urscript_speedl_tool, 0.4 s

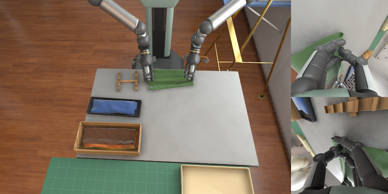R -17 1052 810, 12 74 -66, 3 66 75, 0, tips 0 0 143, 23 -5 144, 0 12 151, -23 -2 145. L 231 1054 814, -18 73 -65, -5 -67 -74, 0, tips 0 5 144, 23 5 144, 0 -8 150, -23 2 144. Base. Camera 1870, -3 84 54, 100 4 0

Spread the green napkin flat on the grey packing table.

speedl(in_tool([-0.001, 0.004, -0.001, 0.01, 0.01, 0.01]), a=5) # right
rq_move(255) # right
set_thumb([0.000, -0.017, 0.007]) # right
set_index([0.000, 0.013, 0.004]) # right
set_middle([0.000, 0.013, 0.004]) # right
set_ring([0.000, 0.010, 0.004]) # right
speedl(in_tool([-0.001, 0.000, -0.002, -0.01, 0.02, 0.00]), a=5) # left
rq_move(255) # left
set_thumb([0.000, 0.015, 0.007]) # left
set_index([0.000, -0.016, 0.004]) # left
set_middle([0.000, -0.016, 0.004]) # left
set_ring([0.000, -0.011, 0.004]) # left
set_base([0.000, 0.000, 0.000])
